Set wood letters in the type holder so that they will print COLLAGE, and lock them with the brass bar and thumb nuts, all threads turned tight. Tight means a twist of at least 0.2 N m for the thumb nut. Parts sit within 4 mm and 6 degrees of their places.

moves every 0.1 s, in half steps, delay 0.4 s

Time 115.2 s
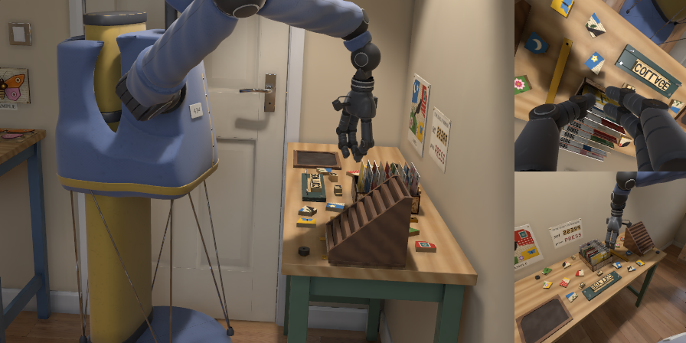C517 R576609675498599511463489592013t500482676i515517678m485517678e495502596

R506588477496510499500e521546486
R502566494497504497500e516532493
R499532502
R499510502
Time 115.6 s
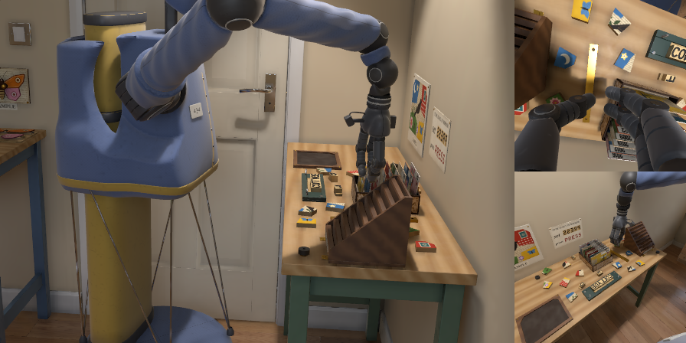C517 R584619655499600509487491599014t500481676i515517678m485517678e494509590

hold
hold
R502514507493500499500
R505530512486500499500
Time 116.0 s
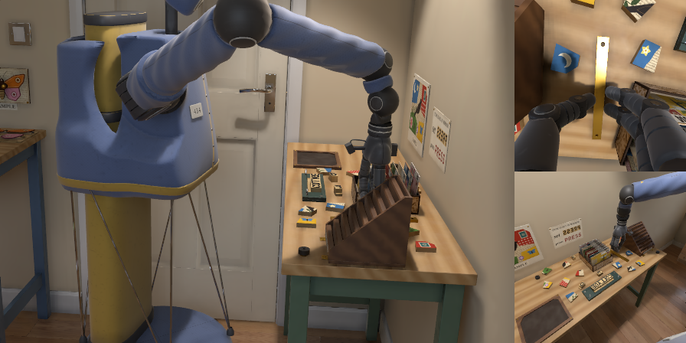C517 R585634652499600507493493599014t500481676i515517678m485517678e497516588

R505538512487500500500
R502534504
R497518500
hold
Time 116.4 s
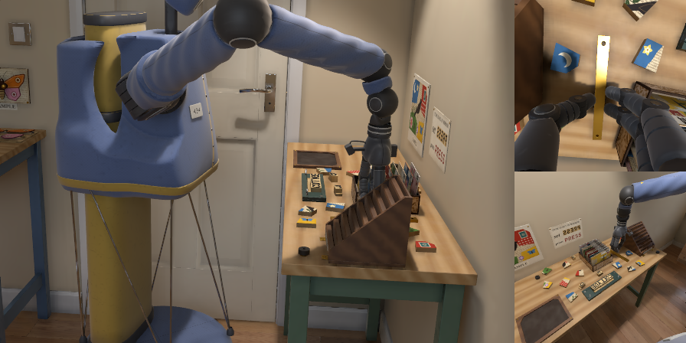C517 R585635652500600505492495600014t500481676i515517678m485517678e499516589

hold
hold
hold
hold
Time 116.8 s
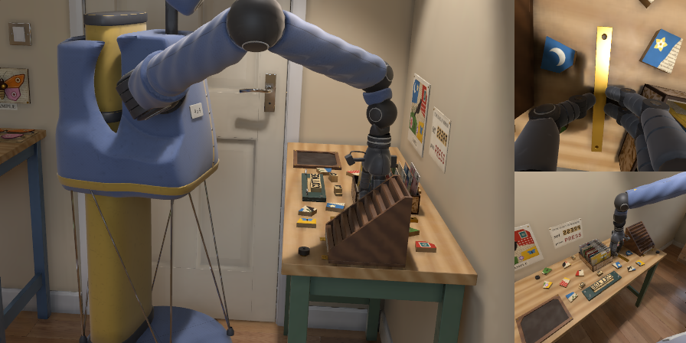C517 R586642653499600500493500600014t500481676i515517678m485517678e504518591

Rt500504500i500495500m500495500
hold
Rt500504500i500495500m500495500
Rt500505500i500495500m500500499
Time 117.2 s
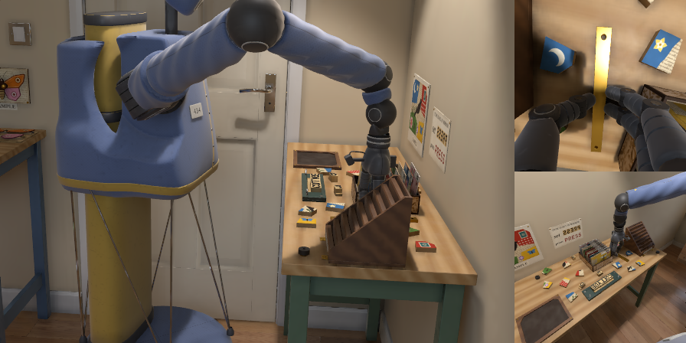C517 R586642653500600500492500600014t500481676i515517678m485517678e504518591

Ri500495500m500501500
Rt500505500i500494500
Rt500502500i500497499
Rt500510495i500491496m500491497
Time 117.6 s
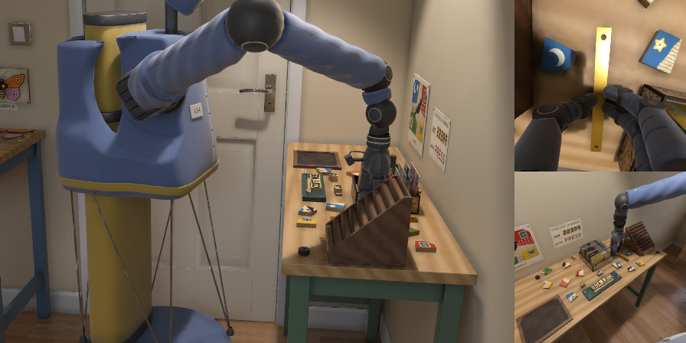C517 R586642653500600500492500600006t500485676i515513678m485513678e504518591

Rt500521488i500483491m500482492
Rt500529482i500475487m500477489
hold
hold
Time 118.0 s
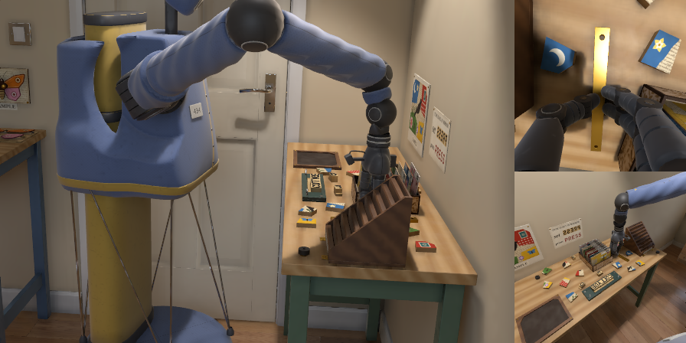C517 R586642653500600500493500600002t500488677i515511679m485514678e504518591

R499496502
R499492502
R499486502
R499478502e494490501
R500458500e489478504
R498434499500498500500e482472503
R497404497500494500500e472460506
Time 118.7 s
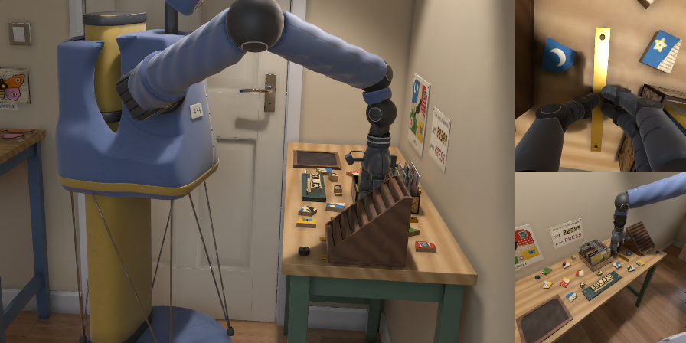C517 R586642653500600500493500600000t500489676i515511678m485511677e504518591

R494386501500488500500e468448510
R487384513498474499500e470444517
R481398523497462500500e475446521
R478426534499458502500e484458520
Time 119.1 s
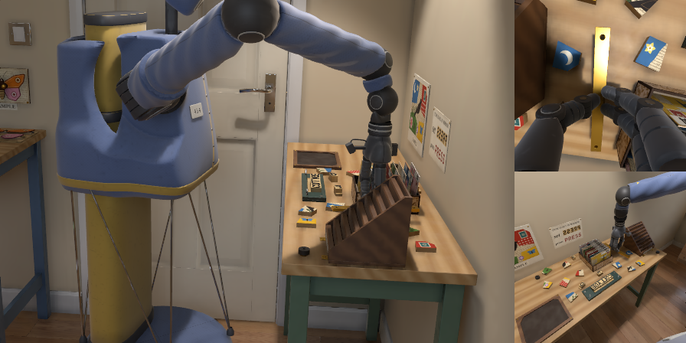C517 R586632652499600500491500600000t500489676i515511678m485511677e501514592

R477452538499456502500e490468518
R474474541499454502500e496478515
R476484542499454502500e500484513
R475494544499454502500e504490511
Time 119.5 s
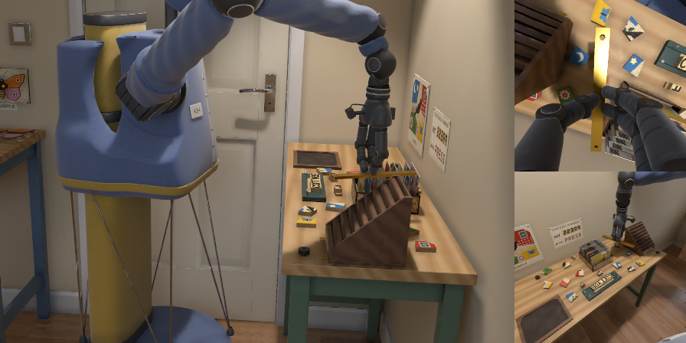C517 R583609655500600500470500596000t500489676i515511678m485511677e494502595

R473502545500454500500e505492509
R472504547500454500500e505492509
R471504548499454502500e508492512
R469506554499454502500e511492514
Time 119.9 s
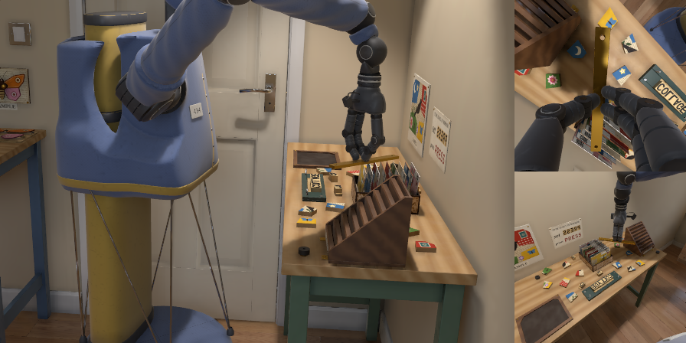C517 R578605663500600499440501580000t500489676i515511678m485511677e493495599

R465506559499456502500e513492516
R459508570500456500500e516492518
R454512579502456501500e521492525
R445514592500460503500e530490532
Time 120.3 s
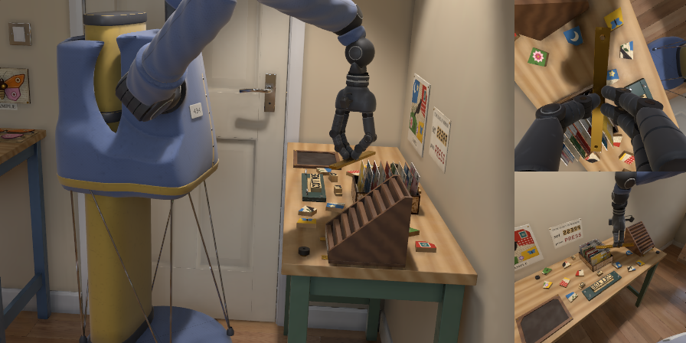C517 R572607673500600497416501554000t500489676i515511678m485511677e494493602

R439518603500468503500e538490542
R435526607502476501500e544496544
R438536601502484501500e553504549
R450556583502492501500e563518546
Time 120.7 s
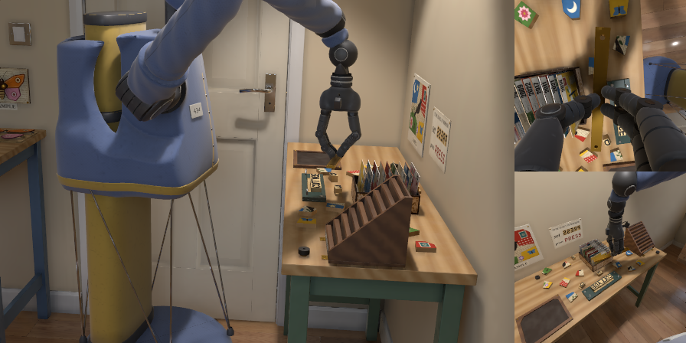C517 R563610688500600497403501524000t500489676i515511678m485511677e498490608

R462574565502494501500e569534539
R478570536e556540520
R493548512e533534504
R496524502
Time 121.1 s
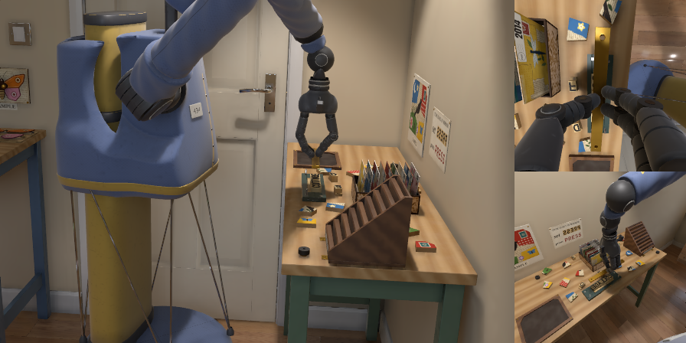C517 R550617710500600496400500508000t500489676i515511678m485511677e508487619

hold
hold
hold
hold
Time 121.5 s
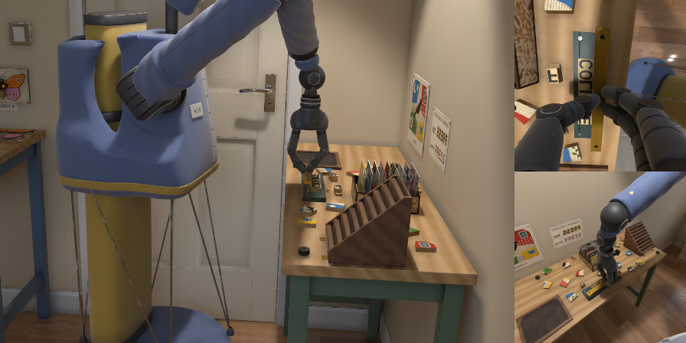C517 R546631716499600496400499506000t500489676i515511678m485511677e520493626

hold
R499498502
R502502501503500500500
R503506500
R502508501
R500508503
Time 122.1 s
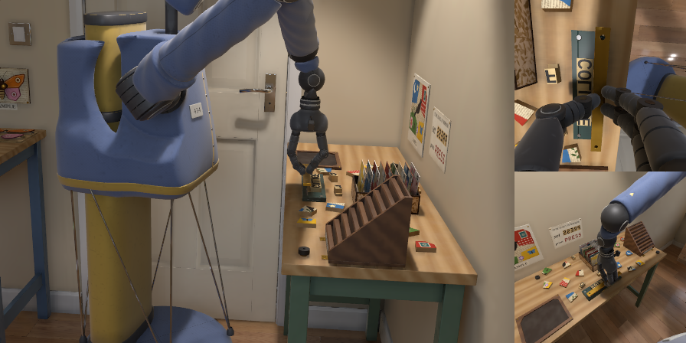C517 R546631716499600497400499506000t500489676i515511678m485511677e520494626

R497508503500498500500
R499508502
R499508502
hold
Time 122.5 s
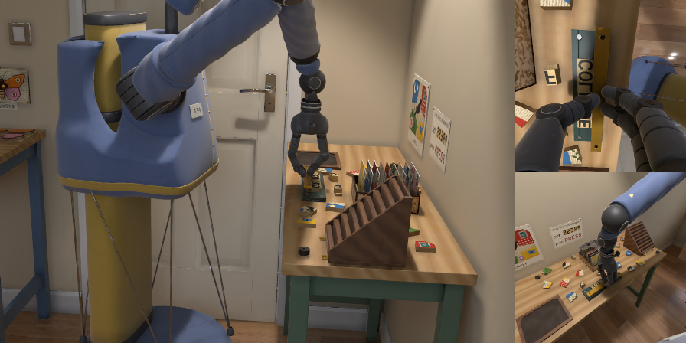C517 R547633716499600498400499506000t500489676i515511678m485511677e521496624

hold
hold
R500496503t500528484i500477488m500480490
Rt500515491i500488493m500490494
